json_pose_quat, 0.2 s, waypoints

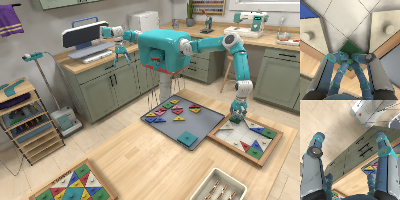R 417 -40 297, 0 0 -100, 0 100 0, 126, tips 0 -73 123, 72 0 123, 0 72 123, -72 0 123. L 216 741 37, -1 -1 -100, 99 -15 -1, 13, tips 0 14 123, 14 0 123, 0 -13 123, -13 0 123. Base. Camera 1126 976 766, -56 -61 -56, -69 72 -10
{"right": {"position": [0.417, -0.040, 0.297], "rotation": [0.001, -0.001, -1.000, 0.000], "gripper": 0.126, "thumb": [0.000, -0.073, 0.123], "index": [0.072, 0.000, 0.123], "middle": [0.000, 0.072, 0.123], "ring": [-0.072, 0.000, 0.123]}, "left": {"position": [0.216, 0.741, 0.037], "rotation": [0.000, 0.758, 0.652, -0.004], "gripper": 0.013, "thumb": [0.000, 0.014, 0.123], "index": [0.014, 0.000, 0.123], "middle": [0.000, -0.013, 0.123], "ring": [-0.013, 0.000, 0.123]}, "base": [0.000, 0.000, 0.000]}

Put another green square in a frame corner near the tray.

{"right": {"position": [0.418, -0.040, 0.297]}, "left": {"position": [0.217, 0.741, 0.046], "gripper": 0.020, "thumb": [0.000, 0.018, 0.123], "index": [0.018, 0.000, 0.123], "middle": [0.000, -0.017, 0.123], "ring": [-0.017, 0.000, 0.123]}}
